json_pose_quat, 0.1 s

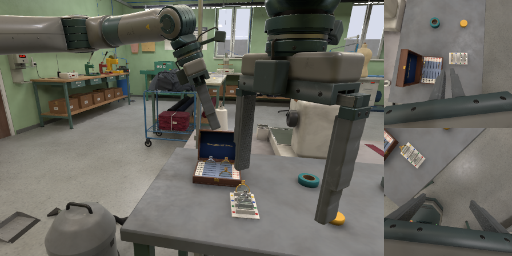R 666 -282 206, 0 0 -100, 0 -100 0, 128. L 759 3 204, 31 -19 -93, -44 -90 3, 14. Camera 431 -465 364, 47 84 -29, 87 -48 1
{"right": {"position": [0.666, -0.282, 0.206], "rotation": [0.000, -1.000, 0.001, 0.001], "gripper": 0.128}, "left": {"position": [0.759, 0.003, 0.204], "rotation": [0.059, 0.957, -0.221, 0.178], "gripper": 0.014}}

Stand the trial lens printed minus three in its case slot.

{"left": {"position": [0.801, -0.040, 0.158], "rotation": [0.071, 0.934, -0.267, 0.226]}}
